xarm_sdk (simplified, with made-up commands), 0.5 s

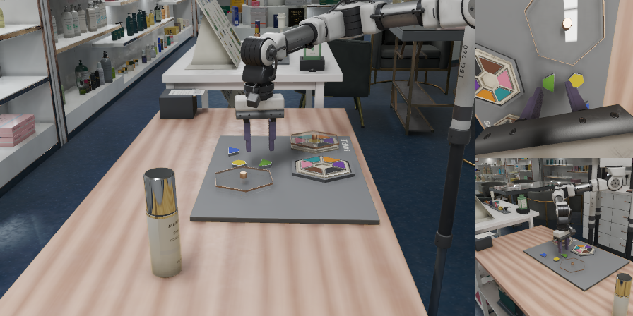R 715 -204 65, 0 0 -100, 92 -38 -1, 44. Base. Camera 1259 870 479, -39 -86 -35, -91 42 -2
arm.set_servo_cartesian([715.4, -204.1, 64.9, -179.7, -0.1, 67.5])
arm.set_gripper_position(340)
base.move(0.0, 0.0, 0.0)

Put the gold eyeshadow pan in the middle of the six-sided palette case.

arm.set_servo_cartesian([753.7, -234.3, 54.0, -180.2, -0.1, 70.2])
base.move(-0.2, 0.0, 0.0)
